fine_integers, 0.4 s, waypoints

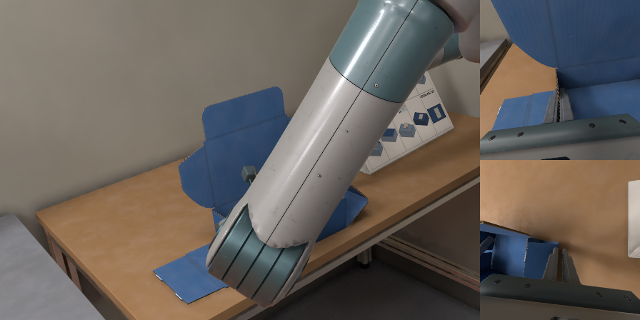R 496 -205 840, 33 26 -91, -29 -89 -36, 10. L 595 107 807, 77 -26 -58, -32 -95 0, 3. Base. Camera -94 857 1402, 59 -71 -38, -79 -60 -10
49635,-20535,84022,-27394,5020,-4113,1028,59523,10666,80735,26342,-4284,13627,253,0,0,0

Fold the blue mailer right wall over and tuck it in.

50428,-16700,86974,-26878,5725,-7651,3573,59366,10303,80404,26273,-4200,13872,0,0,-1,1
